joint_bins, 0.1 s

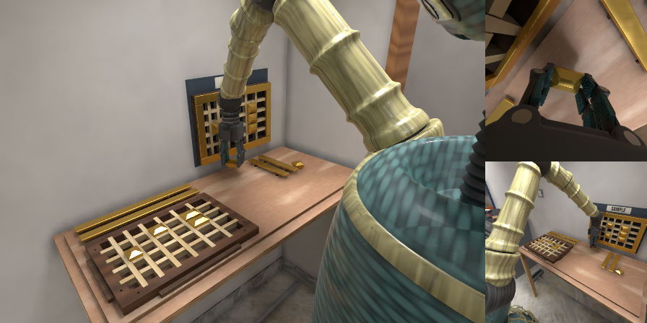R joints 141 -1 -27 100 24 -47 37, 727 -450 92, 0 0 -100, -96 -27 0, 49. Torso joints 511. Camera 96 335 533, 55 -73 -41, -81 -59 -3

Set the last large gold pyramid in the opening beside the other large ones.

134 125 135 137 125 132 119 90 128
